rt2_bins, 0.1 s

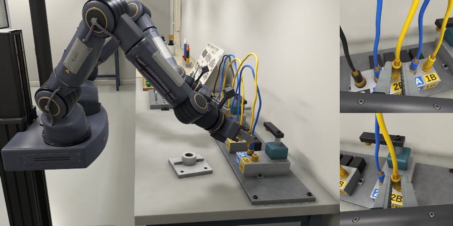R 626 -342 991, 81 28 -52, 33 -94 0, 14. L 627 -84 990, 82 -27 -51, -31 -95 0, 14. Base. Camera 322 -1176 1364, 9 94 -33, 100 -9 0

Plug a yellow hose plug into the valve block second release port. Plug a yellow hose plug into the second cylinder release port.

0 134 129 124 128 127 127 255 133 126 123 128 128 128 255 128 128 128
